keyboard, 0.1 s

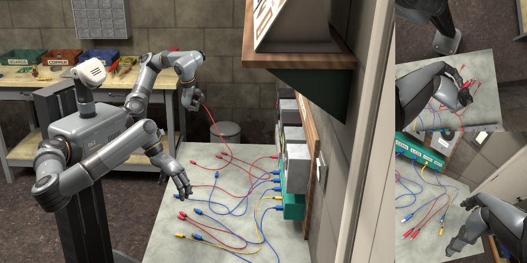R -103 800 1176, 0 100 0, 82 0 -57, 96, tips 17 -13 122, 29 106 123, 6 107 125, -18 107 121. L -5 704 1655, 69 64 35, 62 -77 18, 0, tips 31 -34 107, 25 -55 110, 6 -45 64, -14 -43 56. Base. Camera 1002, -1 45 89, 100 3 0

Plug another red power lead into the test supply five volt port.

L> d5 r26 w6 i2 e3 l6
